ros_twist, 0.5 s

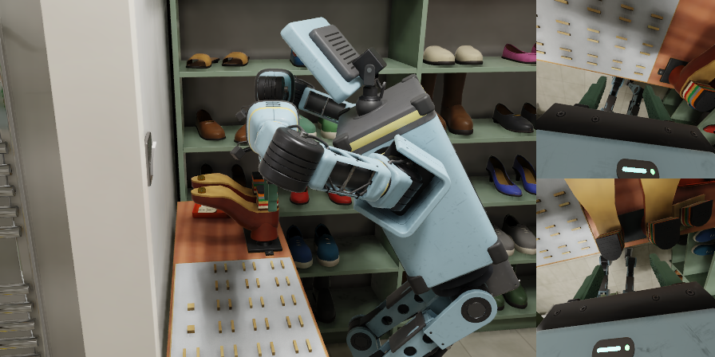R 397 -49 253, 0 0 -100, 29 -96 0, 80. L 360 190 226, 1 -1 -100, 28 -96 1, 65. Base. Camera 170 1432 723, 15 -93 -33, -99 -16 0

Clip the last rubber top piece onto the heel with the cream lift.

right_twist: {linear: {x: -0.008, y: -0.073, z: 0.048}, angular: {x: 0.00, y: 0.00, z: 0.00}}
right_gripper: {position: 0.080}
left_twist: {linear: {x: 0.000, y: 0.000, z: 0.000}, angular: {x: 0.00, y: 0.00, z: 0.00}}
left_gripper: {position: 0.064}
cmd_vel: {linear: {x: 0.000, y: 0.000}, angular: {z: 0.000}}
